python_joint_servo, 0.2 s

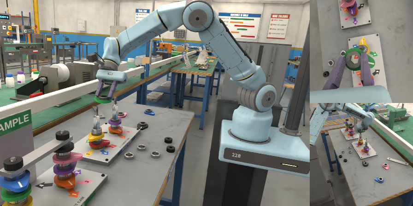R joints 51 42 -38 88 46 86 38, 338 -535 203, 65 3 -76, 4 -100 0, 35. Torso joints 496. Camera 1038 -144 404, -93 -26 -27, -28 96 6
arm.servo_j([0.884, 0.741, -0.667, 1.543, 0.805, 1.500, 0.669])
arm.gripper.move(0.035)
torso.move(0.496)

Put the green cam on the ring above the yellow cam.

arm.servo_j([0.807, 0.758, -0.727, 1.544, 0.929, 1.397, 0.829])
arm.gripper.move(0.024)
